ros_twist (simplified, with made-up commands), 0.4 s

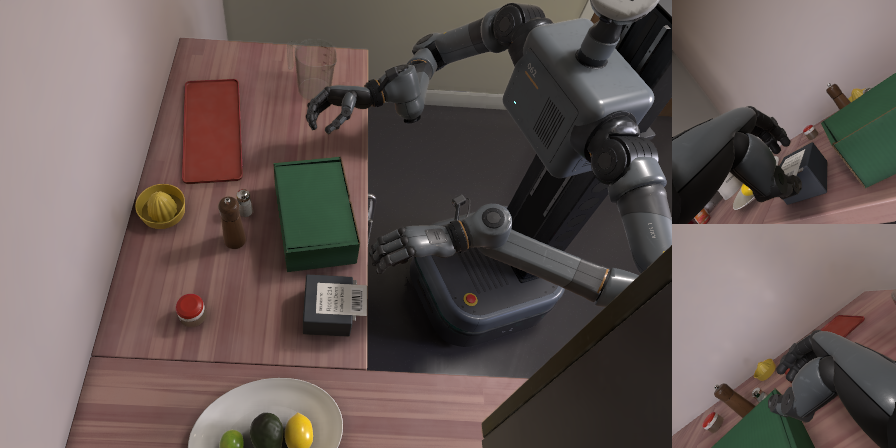R 617 -129 163, 75 60 -27, 62 -78 -1, 30, tips 17 23 124, 26 70 124, 6 70 124, -15 70 121. L 591 230 124, 63 -6 -77, -77 5 -63, 44, tips 17 -17 124, 26 -77 125, 6 -77 125, -15 -77 121. Base. Camera 925 726 1135, -22 -50 -84, -95 32 5

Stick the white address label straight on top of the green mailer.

right_twist: {linear: {x: 0.000, y: 0.000, z: 0.000}, angular: {x: 0.00, y: 0.00, z: 0.00}}
right_gripper: {position: 0.030}
right_thumb: {thumb_x: 0.000, thumb_y: 0.000, thumb_z: 0.000}
right_index: {index_x: 0.000, index_y: 0.000, index_z: 0.000}
right_middle: {middle_x: 0.000, middle_y: 0.000, middle_z: 0.000}
right_ring: {ring_x: 0.000, ring_y: 0.000, ring_z: 0.000}
left_twist: {linear: {x: 0.043, y: 0.101, z: -0.107}, angular: {x: 0.01, y: -0.18, z: 0.14}}
left_gripper: {position: 0.043}
left_thumb: {thumb_x: 0.000, thumb_y: 0.000, thumb_z: 0.000}
left_index: {index_x: 0.000, index_y: 0.000, index_z: 0.000}
left_middle: {middle_x: 0.000, middle_y: 0.000, middle_z: 0.000}
left_ring: {ring_x: 0.000, ring_y: 0.000, ring_z: 0.000}
cmd_vel: {linear: {x: 0.000, y: 0.000}, angular: {z: 0.000}}
